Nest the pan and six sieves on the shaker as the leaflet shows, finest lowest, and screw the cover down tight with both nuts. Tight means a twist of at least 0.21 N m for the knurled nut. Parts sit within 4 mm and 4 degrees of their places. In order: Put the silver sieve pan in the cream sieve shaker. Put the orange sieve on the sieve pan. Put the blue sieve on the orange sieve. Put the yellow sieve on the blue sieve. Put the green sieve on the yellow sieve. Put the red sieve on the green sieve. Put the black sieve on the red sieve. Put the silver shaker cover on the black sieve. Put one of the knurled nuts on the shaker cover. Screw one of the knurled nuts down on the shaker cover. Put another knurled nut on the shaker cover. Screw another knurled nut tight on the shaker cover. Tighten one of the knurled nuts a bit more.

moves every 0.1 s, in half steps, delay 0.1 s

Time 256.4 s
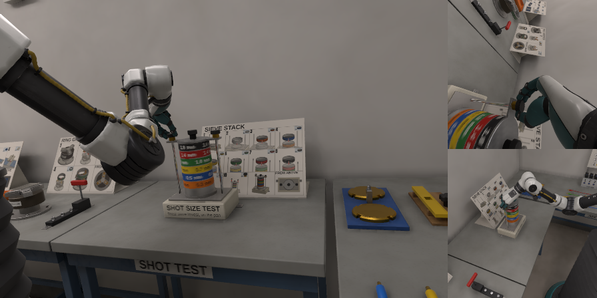C510 R448524494537583541427499568021t511526624i524562625m507564624r491541557l479541552e449522392

R498496506500586498500
R498496504498588496500
R500496504498588496500t511531488i498488496m498485494r500501499
R502496504498592496500
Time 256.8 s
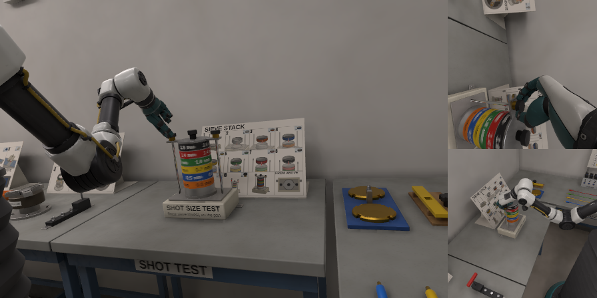C510 R448524495553584512479500598021t511527624i524561625m507565624r490542557l478542551e424527401

R506496504500582496500
R510496500500568496500t508528489m498483493r500501500
R514496497500544496500t502522491i498491497m498479492
Rt498518493m499478491
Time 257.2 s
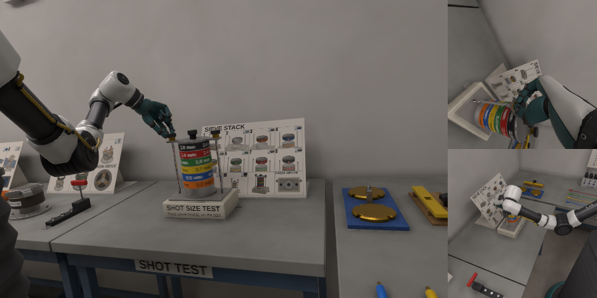C510 R446524496552584484530500595007t521538621i523555623m506566625r490543556l478542551e408520411

hold
Rt496516493m499484494
Rt496515494i499495498m497485495
Rt495509496i499499499m498489496r500500501l500500501
